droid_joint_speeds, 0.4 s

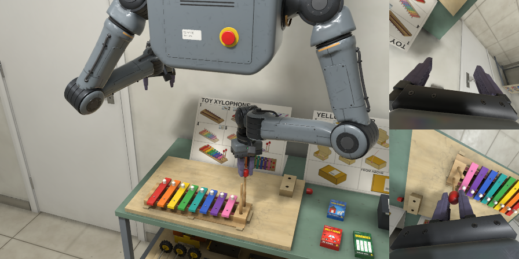R joints -13 26 -68 115 32 -85 4, 130 -57 201, -1 0 -100, -56 83 1, 23. L joints -26 30 -6 138 32 -90 26, 347 365 394, 39 27 -88, -57 82 0, 94. Torso joints 736. Base. Camera -970 -314 944, 83 33 -46, 36 -93 -3

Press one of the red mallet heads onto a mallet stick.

[-0.01, -0.01, 0.01, -0.01, 0.00, 0.01, -0.01, 1.00, 0.00, 0.00, 0.00, 0.00, 0.00, 0.00, 0.00, 0.00, 0.000, 0.000, 0.000, 0.000]
